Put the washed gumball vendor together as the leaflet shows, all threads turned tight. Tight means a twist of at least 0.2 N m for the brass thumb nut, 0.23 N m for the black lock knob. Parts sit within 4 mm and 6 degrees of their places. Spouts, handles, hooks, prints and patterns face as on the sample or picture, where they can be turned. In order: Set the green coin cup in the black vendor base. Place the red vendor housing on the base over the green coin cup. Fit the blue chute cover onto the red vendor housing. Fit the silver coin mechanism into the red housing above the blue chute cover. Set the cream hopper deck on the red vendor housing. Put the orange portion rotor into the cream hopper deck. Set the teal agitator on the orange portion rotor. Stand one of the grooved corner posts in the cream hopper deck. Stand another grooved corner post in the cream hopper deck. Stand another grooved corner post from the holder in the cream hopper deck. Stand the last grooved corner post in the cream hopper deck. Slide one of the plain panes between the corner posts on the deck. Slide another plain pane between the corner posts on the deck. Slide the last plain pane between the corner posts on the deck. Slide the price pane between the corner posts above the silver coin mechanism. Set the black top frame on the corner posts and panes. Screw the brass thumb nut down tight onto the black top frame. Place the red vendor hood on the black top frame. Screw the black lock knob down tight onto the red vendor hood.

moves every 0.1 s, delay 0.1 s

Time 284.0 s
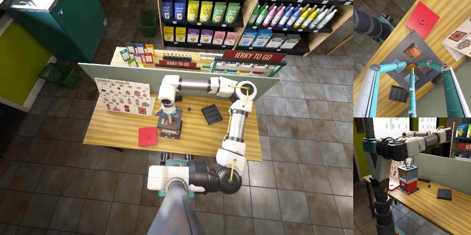C569 R489711337500600500488500599038t500474700i522513700m478513700e578637335

R499500499500435500500
R498499499500447500500
R499500499500469499500
hold
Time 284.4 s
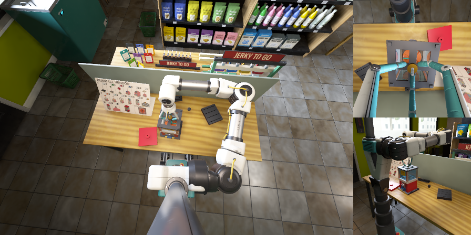C569 R489712337500600500420500560038t500474700i522513700m478513700e578641336

hold
hold
R499499499500500500500
hold
Rt500505500i495497500m505497500
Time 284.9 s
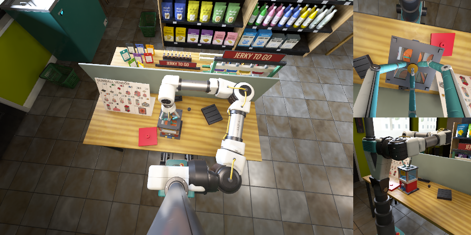C569 R489712337500600500411501545038t500474700i522513700m478513700e577641336

hold
Rt500505500i495497500m505497500
Rt500505500i499499500m505496500
Rt500505500m501499499
